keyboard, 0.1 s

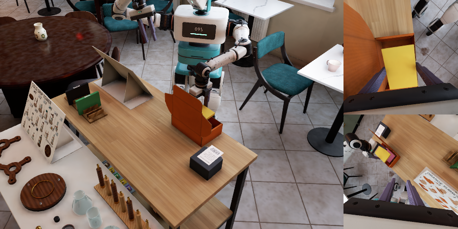R -110 699 1465, 27 95 -18, -92 31 23, 40. L 153 1009 1242, -1 100 2, 73 -1 68, 102. Base. Camera 1943, 0 64 77, 100 -1 0

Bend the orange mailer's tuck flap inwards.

L> a1 f7 s2 e1 x14
